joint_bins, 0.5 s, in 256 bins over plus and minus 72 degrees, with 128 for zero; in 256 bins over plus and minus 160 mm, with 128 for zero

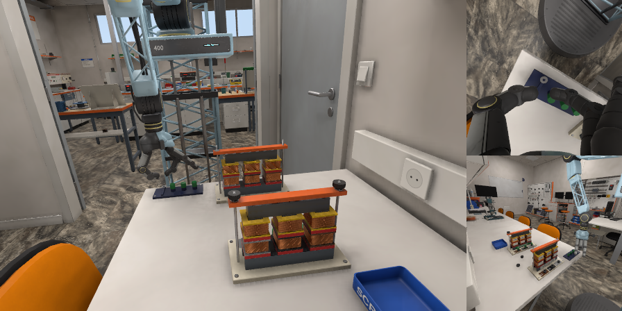R joints 4 73 -8 134 -17 -28 -112, 373 -76 61, 0 1 -100, -50 86 1, 19, tips 0 -23 158, 30 125 157, 0 20 160, -30 125 157. Torso joints 760. Camera 1231 133 430, -94 7 -34, 9 99 -6

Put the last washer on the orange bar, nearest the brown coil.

127 129 127 128 127 126 128 32 128 128 128 128 128 128 128 128 128 128 128 128 127
